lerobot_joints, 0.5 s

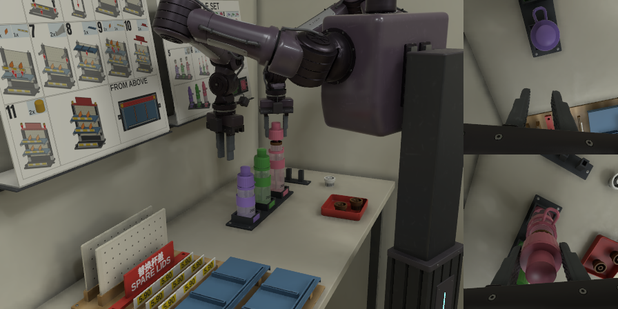R joints 118 15 -133 94 -53 24 -157, 511 -88 232, 1 0 -100, -58 -81 0, 50. L joints 119 47 -127 121 -68 9 74, 410 209 237, 0 1 -100, -100 -8 0, 28. Torso joints 880. Base. Camera -659 1030 632, 75 -59 -28, -63 -78 -3
{"right_j1.pos": 117.9, "right_j2.pos": 14.7, "right_j3.pos": -132.6, "right_j4.pos": 94.0, "right_j5.pos": -53.3, "right_j6.pos": 24.0, "right_j7.pos": -157.3, "right_grip.pos": 45, "left_j1.pos": 119.1, "left_j2.pos": 47.0, "left_j3.pos": -126.8, "left_j4.pos": 120.7, "left_j5.pos": -68.1, "left_j6.pos": 9.0, "left_j7.pos": 73.9, "left_grip.pos": 26, "t1.pos": 880.3, "forward.pos": 0.0, "left.pos": 0.0, "turn_left.pos": 0.0}

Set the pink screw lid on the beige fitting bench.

{"right_j1.pos": 121.5, "right_j2.pos": 25.0, "right_j3.pos": -131.9, "right_j4.pos": 106.4, "right_j5.pos": -55.8, "right_j6.pos": 19.4, "right_j7.pos": -147.3, "right_grip.pos": 37, "left_j1.pos": 113.4, "left_j2.pos": 26.9, "left_j3.pos": -117.8, "left_j4.pos": 107.8, "left_j5.pos": -68.2, "left_j6.pos": 14.5, "left_j7.pos": 83.5, "left_grip.pos": 26, "t1.pos": 880.1, "forward.pos": -0.1, "left.pos": 0.0, "turn_left.pos": 0.0}
